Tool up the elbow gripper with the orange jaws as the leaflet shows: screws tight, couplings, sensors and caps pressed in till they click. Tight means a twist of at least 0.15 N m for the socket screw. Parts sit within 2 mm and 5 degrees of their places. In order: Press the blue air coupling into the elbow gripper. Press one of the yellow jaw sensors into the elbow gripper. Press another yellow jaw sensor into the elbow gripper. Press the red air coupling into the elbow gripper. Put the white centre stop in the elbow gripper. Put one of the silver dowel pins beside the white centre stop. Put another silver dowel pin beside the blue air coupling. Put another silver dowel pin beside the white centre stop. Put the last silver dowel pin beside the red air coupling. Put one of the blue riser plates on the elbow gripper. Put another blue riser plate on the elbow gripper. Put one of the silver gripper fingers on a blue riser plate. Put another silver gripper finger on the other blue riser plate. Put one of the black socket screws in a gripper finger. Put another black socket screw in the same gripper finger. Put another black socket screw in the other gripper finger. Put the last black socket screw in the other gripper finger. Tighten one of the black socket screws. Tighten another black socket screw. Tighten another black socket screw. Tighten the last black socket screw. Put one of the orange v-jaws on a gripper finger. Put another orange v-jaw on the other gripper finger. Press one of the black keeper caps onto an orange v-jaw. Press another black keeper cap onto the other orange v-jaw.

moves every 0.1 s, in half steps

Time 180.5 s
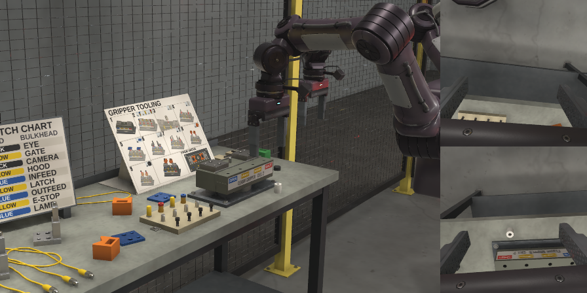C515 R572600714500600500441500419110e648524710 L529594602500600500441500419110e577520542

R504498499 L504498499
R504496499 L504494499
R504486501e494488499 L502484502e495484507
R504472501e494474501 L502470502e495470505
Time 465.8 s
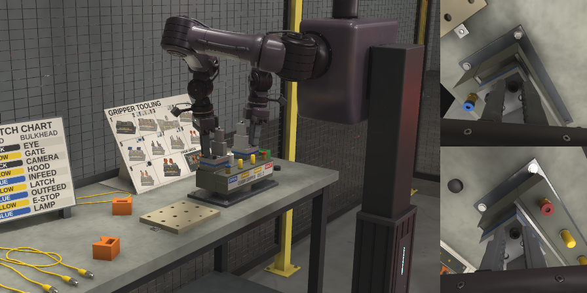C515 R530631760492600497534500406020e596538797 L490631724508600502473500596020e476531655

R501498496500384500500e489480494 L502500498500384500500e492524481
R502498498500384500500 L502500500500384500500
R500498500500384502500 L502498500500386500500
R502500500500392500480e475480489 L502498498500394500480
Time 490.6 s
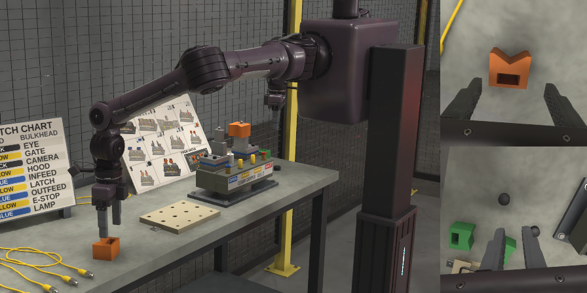C515 R552625797499600501476500403020e622530799 L432650610500600500520500598076e493544585

L497514484498498500500
L501504496
hold
hold
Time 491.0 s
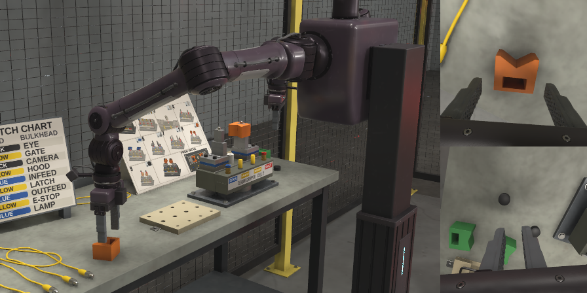C515 R552625797499600500476500403020e622530799 L432652609500600500520500598076e492544586

hold
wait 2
L503496504
L505496505
hold
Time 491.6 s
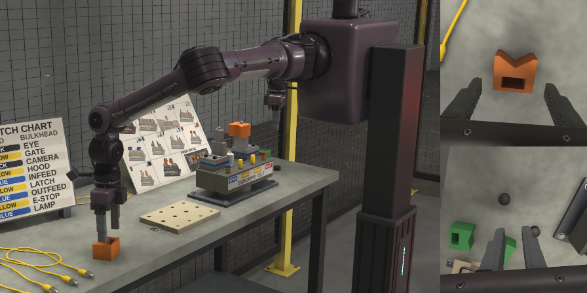C515 R552625797499600500476500403020e622530799 L432651609500600500520500598076e492544586

hold
hold
L504512499
L504528497500502500500
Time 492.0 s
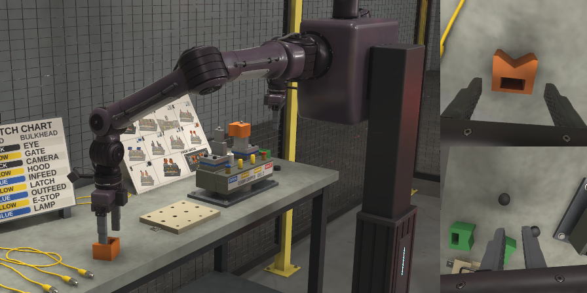C515 R552625797499600501476500403020e622530799 L432654609500600500520500598076e492544586

L504538497500504500500e487514517
L504538499
L504530499502502502500
L504520499
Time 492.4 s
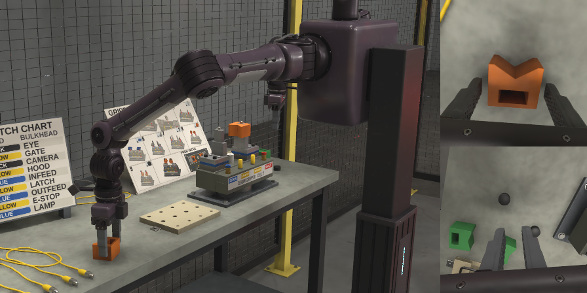C515 R552625797499600500476500403020e623531799 L432662609500600501522499597076e490546589

L504510499
L502502502
hold
L504498499500500500460
L504496499500500500460
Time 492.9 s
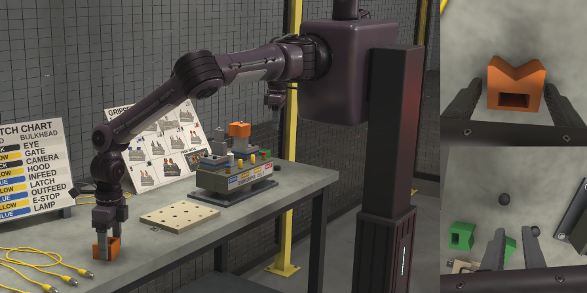C515 R552625797499600500476500403020e623531799 L433663609500600501522499598076e489547589

L502496500500500500460
hold
L502498502500500500460
L504498501500500500460
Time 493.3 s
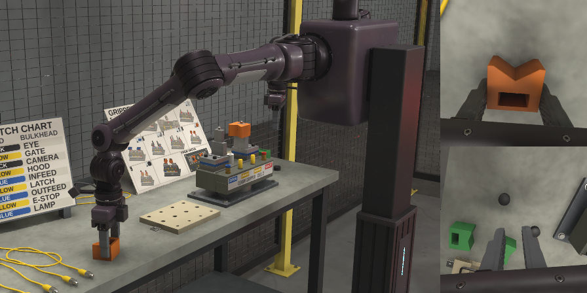C515 R552625797499600500476500403020e623531799 L432663609500600501522499598055e489547589

L504498501500500500490
L504498499498500500490
L502498500500500500490
L502498500500500500500
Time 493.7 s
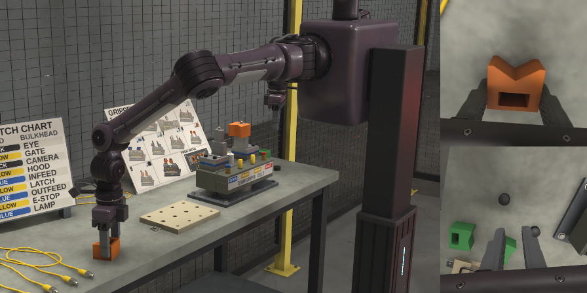C515 R552625797499600500476500403020e622531799 L433663609500600501522499598055e489547589

hold
hold
hold
hold
R493506497500492500526 L505480505500502500500
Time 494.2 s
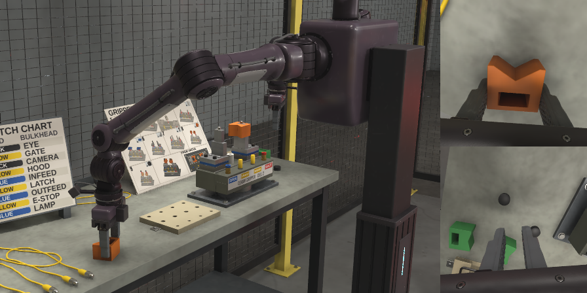C515 R552625797499600500476500403020e622531799 L433663609500600501522500598055e489547589

R482514493500480500500 L507460515500504500500
R474518491500466500500 L512448538500512500500
R469520490500450500500e451494500 L520442565500520500500
R467524490500436500500e444494497 L524440585500528500500
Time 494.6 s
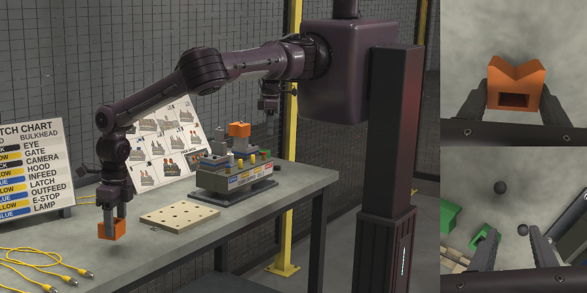C515 R545630795500600500509500400045e615530799 L435651619500600501533499594055e492544586

R467526490500428500500e446494495 L528444594500534500500
R470524492500424500500 L529448598500538500500
R470520492500420502500e456510495 L529450598500540500500
R473524489500420502500e462516496 L531454598500542500500
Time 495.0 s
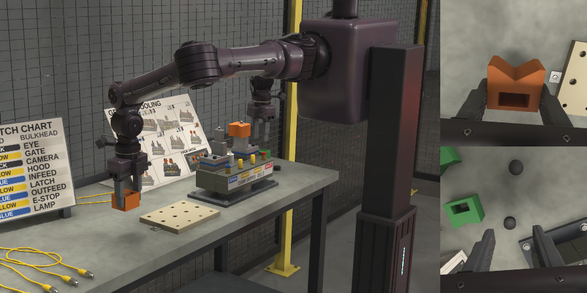C515 R538636793500600500563500422046e605530798 L441640641499600501560500580055e489542590

R476526491500422500500 L530456596500544500500
R478530492500422500500 L532454595500546500500
R480532494500424502500e464524493 L534456593500546498500
R483536495500428502500 L537456590500546498500
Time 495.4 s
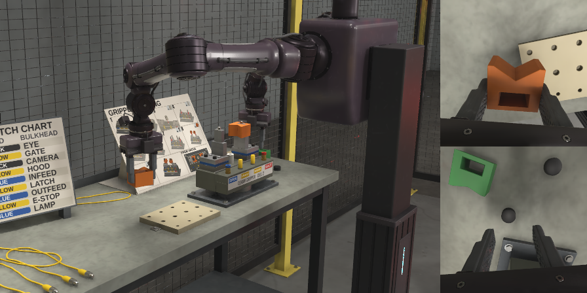C515 R532643791500600500596500471046e597534797 L448631662500600500584500554055e483538599

R487538497500434500500 L543456589500548500500
R493536495500446500500e476526495 L547458588500550500500
R497532496500458502500e485530497 L551458585500548500500e478458570
R500528498500474502500 L552456583502548500500e484450569
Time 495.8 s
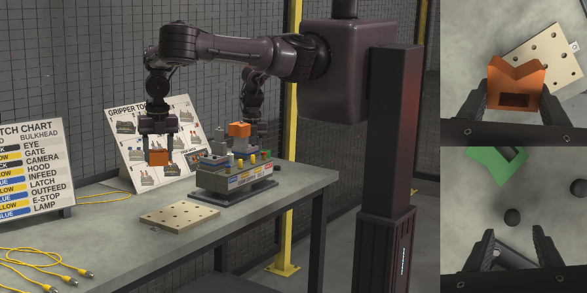C515 R530651791500600500600500508046e592539796 L458621681500600500598500519055e477532612

R500524500500488502500 L556454580502548500500e490450568
R504514499500496500500 L561458577500546500500e493452575
L563458577500546500500e496460578
L569456575500546500500e501462571
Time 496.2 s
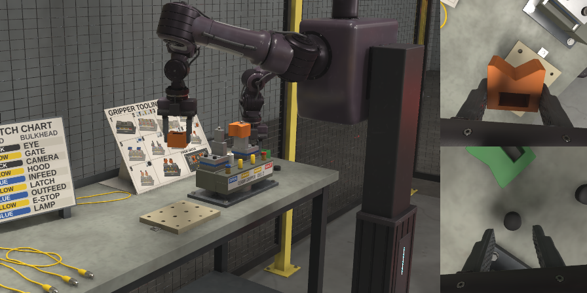C515 R530654791500600500599500512046e591540795 L471612699500600500599500483055e476522626

L570456573502544500500e510454576
L572458573500540500500e515454581
L573460575500538500500e517466582
L571466575500534498500e519476580
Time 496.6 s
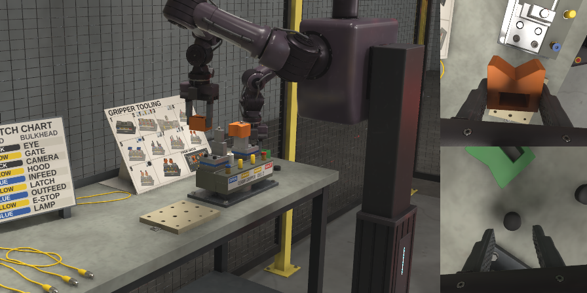C515 R530654791500600500599500512046e591540795 L487603716500600500589500454055e479512643

L568472572502530498500e522482577
L562482563502524500500
L551494549500518500500
L533508532500510500500
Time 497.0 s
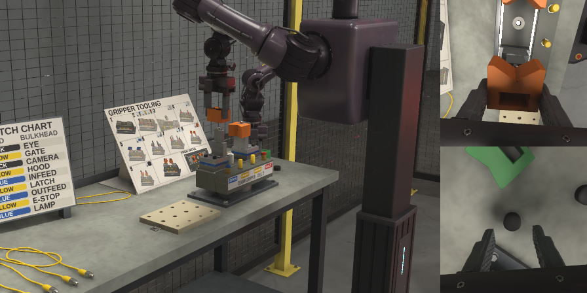C515 R530654791500600499599500511046e591540795 L499601729500600499580499439055e484509658

L518516517502504500500
L507510505502502500500
hold
L501500496
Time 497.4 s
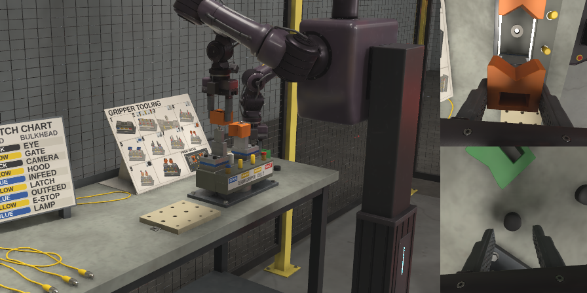C515 R530654791500600499599500511046e591540795 L501603731500600500579500438055e485511661

hold
hold
hold
L499498494
L498498492
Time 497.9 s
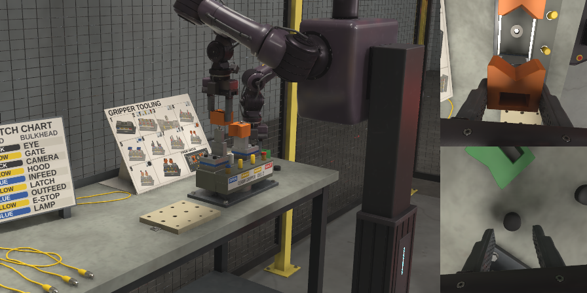C515 R530654791500600499599500511046e591540795 L501603730500600500579500438055e484511661

hold
hold
hold
L502500498
L502504498
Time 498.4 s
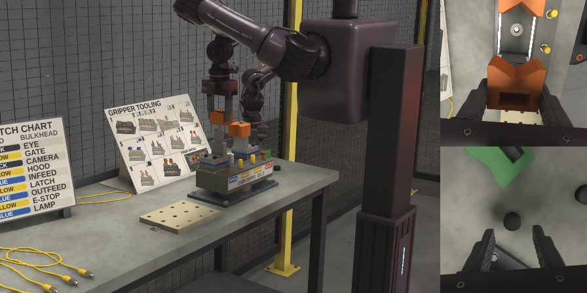C515 R530654791500600499599500511046e591540795 L500603730500600500579500438055e484511661

L501506496502500500500
L501508496
L502508498
L500508498
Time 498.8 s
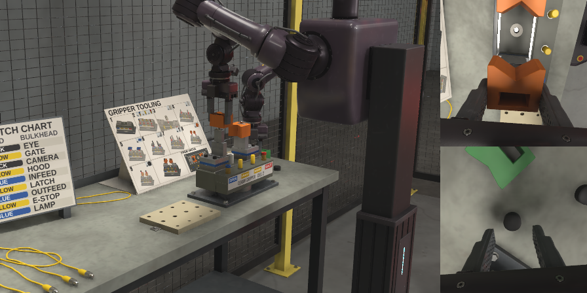C515 R530654791500600499599500511046e591540795 L501605730501600501579500438055e484512661

L500508498
L502510498
L501510496
L501508496
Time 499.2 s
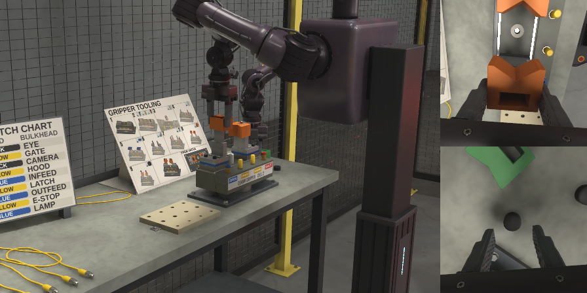C515 R530654791500600499599500511046e591540795 L500608730501600501579500438055e483513661

L501508496
L501510496
L499510496
L499508496
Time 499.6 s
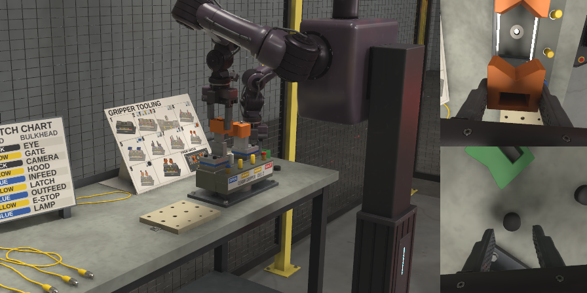C515 R530654791500600499599500511046e591540795 L501610730501600501579500438055e483514662

L499508496
L501510496
L501510496
L501508496
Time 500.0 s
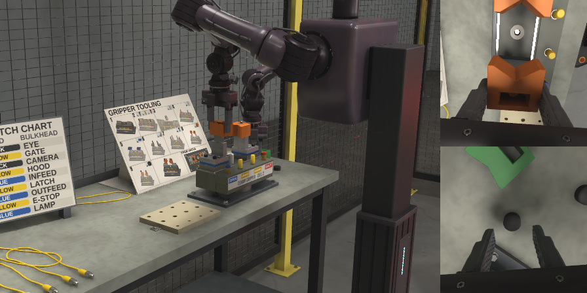C515 R530654791500600499599500511046e591540795 L501612730501600501579500438055e483516662

L499508496
L499508496
L501508494
L501510494
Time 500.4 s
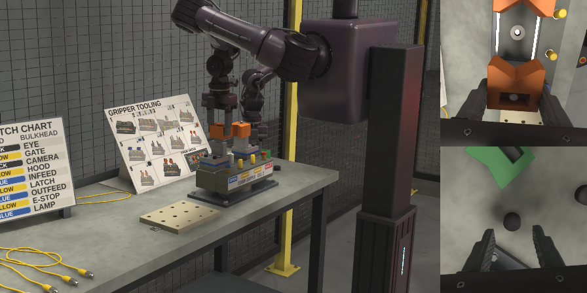C515 R530654791500600499599500511046e591540795 L501615730501600501579500438055e482517663

L499510496
L499510496
L499510496
L501508494
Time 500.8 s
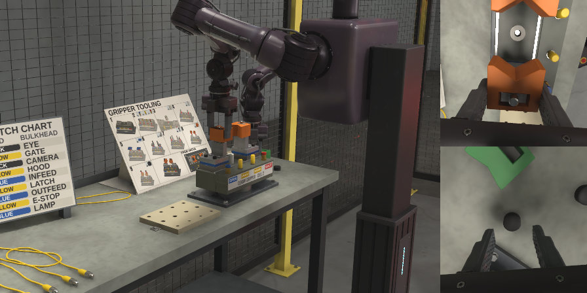C515 R530654791500600499599500511046e591540795 L501617730501600501579500438055e482518664

L501508494
hold
L499504496
hold
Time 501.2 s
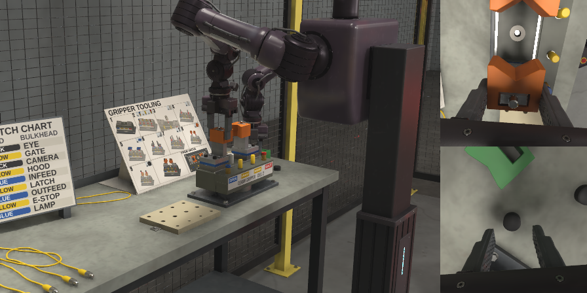C515 R530654791500600499599500511046e591540795 L501618730501600500579500438055e482518664

hold
R497514496
R495530497
R497538496
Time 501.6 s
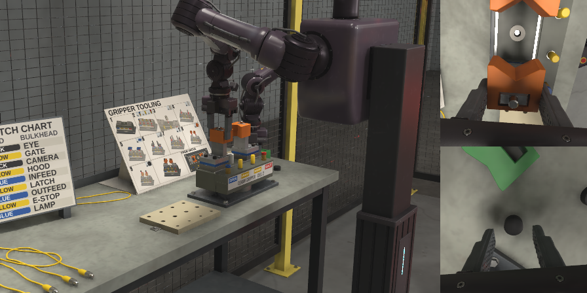C515 R530657791500600499599500511046e589542795 L501618730501600500579500438055e482518664

R499538496
R501532496
R500522498
R500512498
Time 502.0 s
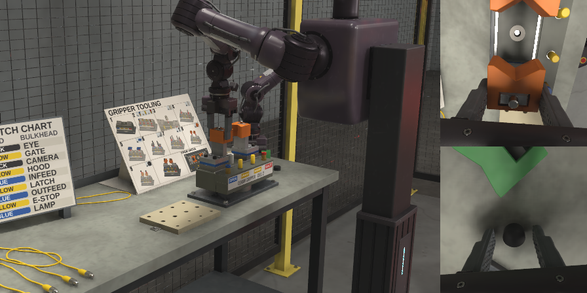C515 R529665791500600499599500511046e587547794 L501618730501600500579500438055e482518664

hold
hold
R502498498502500500460 L499504496500500500515
R500498498502500500460
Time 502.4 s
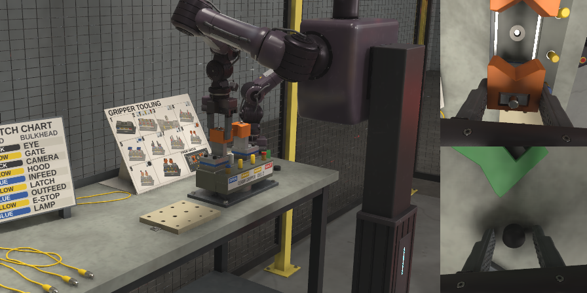C515 R530665791500600500599500512046e587547794 L501618730501600500579499438055e482518664

R500498498500500500460
hold
R502498498500500500460
R502496498500500500471
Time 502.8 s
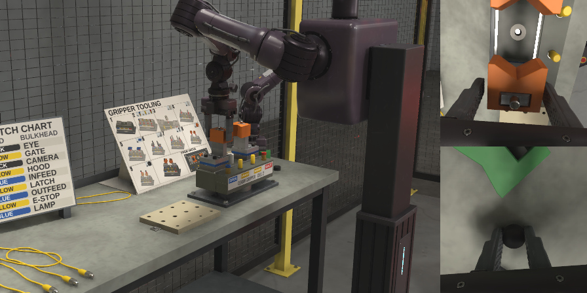C515 R529665791500600500599500512026e587547794 L500619730501600500579499438070e482519664

hold
hold
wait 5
R501498496
hold
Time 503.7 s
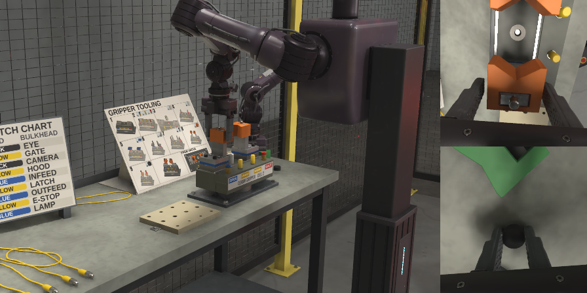C515 R529665791500600500599500511026e587547794 L500618730501600500579499438070e482519664

R501498496
hold
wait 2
R502478498500498502500 L501482496
R502456498500496502500 L501462496
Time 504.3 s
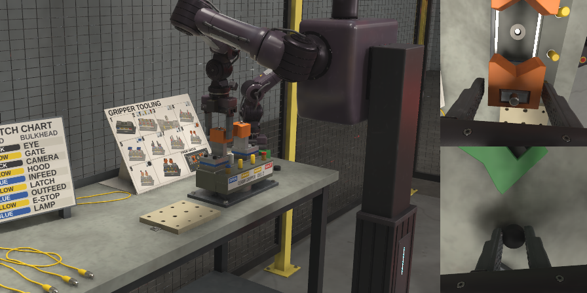C515 R529663790500600500599500512026e588546794 L500617730501600500579499438070e482518663

R499430496500490500500 L499446496
R497412495500484498500 L492440491
R490396492500478498500e506438499 L470442484
R487390486500472498500e501436494 L443450473
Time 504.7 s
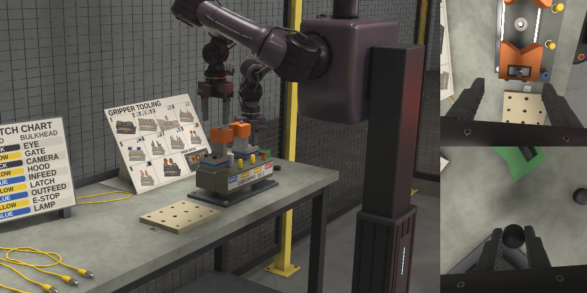C515 R528642789500600500596501526026e591535795 L496603728501600500579500438070e483512659

R477390478502468500500e493438487 L419460464
R467396470500466500500 L405470457e497484456
R453406461500464498500 L398478454500500502500
R441420453500462498500 L397484456
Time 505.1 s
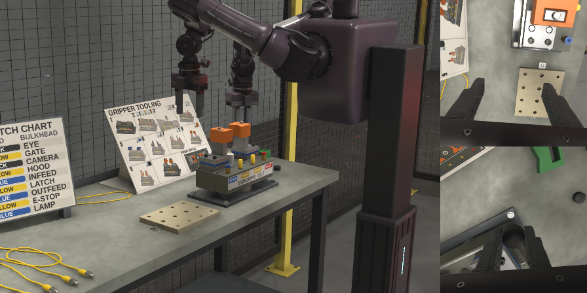C515 R519620783500600500586500551026e589522792 L474597719500600501579500438070e482508648

R431440443500462500500 L403492457
R426456432500462500500 L412496461
R434464420500464500500 L428504466
R446466409500464502500 L445510473
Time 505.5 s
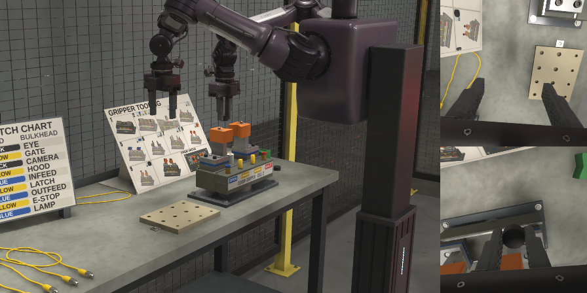C515 R503610767500600500568500574026e575517782 L455598712501600501579500438070e481509643

R467466401500464502500e452478449 L466516483
R487466397500466500500 L484516491
R499470396500472500500 L497510496
R506478401498476500500
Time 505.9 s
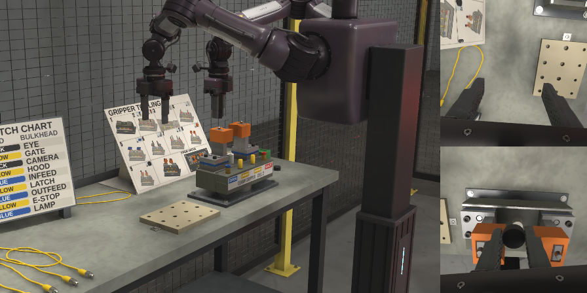C515 R500604744500600500548500588026e567512772 L451601710500600501579500438070e480511642

R509488414498480500500
R506498431500486500500
R505510454
R503518475498498500500
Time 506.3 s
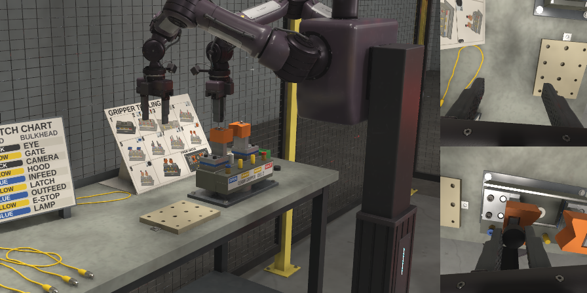C515 R500605730500600500540500592026e562511766 L451601710500600501579500438070e480511642

R504512489498498500500
hold
hold
hold
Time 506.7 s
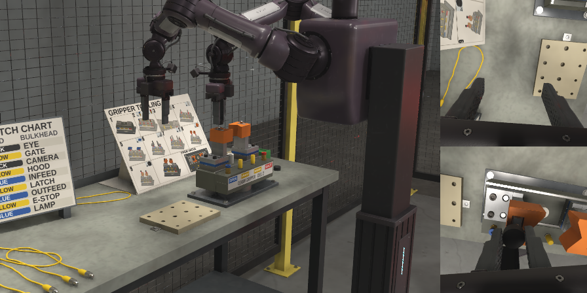C515 R500606730500600500539500592026e562512766 L452601710500600500579500438070e480511642

hold
hold
R503498504 L504498501
L505498503
R505500503
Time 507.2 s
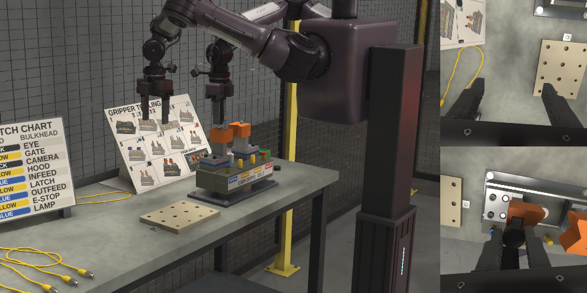C515 R500606730500600500539500592026e562512766 L452601710500600501579500438070e480511643

hold
hold
R504498499 L504498499
R504500499
R504504501
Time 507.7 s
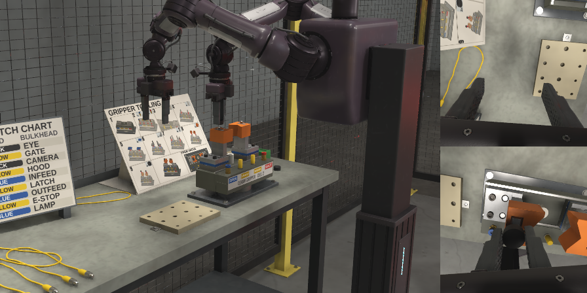C515 R500606730500600500539500592026e562512766 L452601710500600501579500438070e480511643

R505508503
R505510503 L504498501
R504510501
R504508499
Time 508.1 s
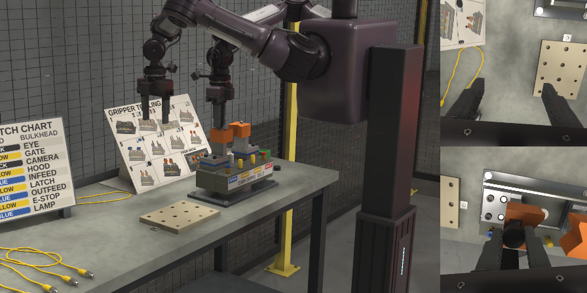C515 R501608730500600500539500592026e562514767 L452601710500600501579500438070e480511643

R504508499
R504508499
R504508499
R504510499
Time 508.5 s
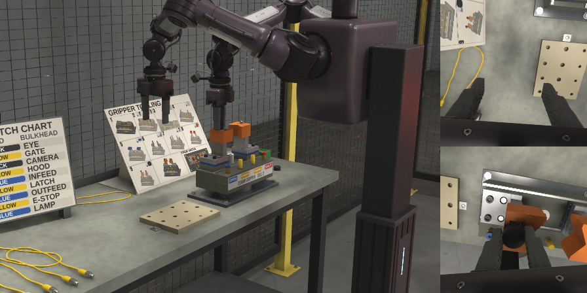C515 R501610730500600500539500592026e561515767 L452601710500600501579500438070e480511643

R504510501
R504514501
R504516501
hold
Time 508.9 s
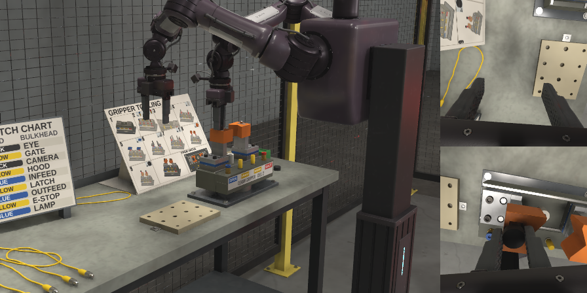C515 R500610730500600500539500592026e561515767 L452601710500600501579500438070e480511643

R504516499
hold
hold
R504506499
R504500499500500500516
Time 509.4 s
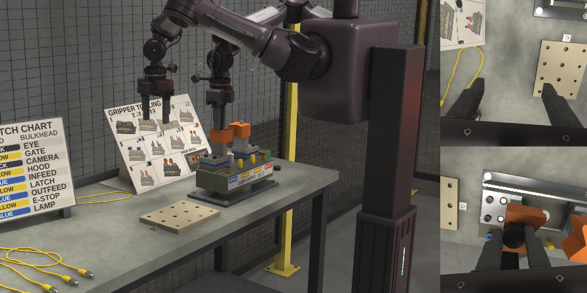C515 R500610730500600500539500592026e561515767 L452601710500600501579500438070e480511643

R504498499
hold
hold
hold
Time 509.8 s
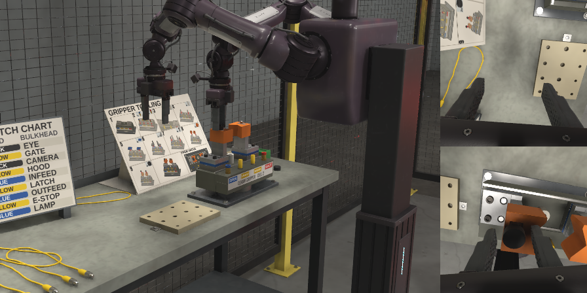C515 R500610730500600500539500592042e561515767 L452601710500600500579500438070e480511643

hold
R504496501500500500504
R502480502
R505464505e507478494
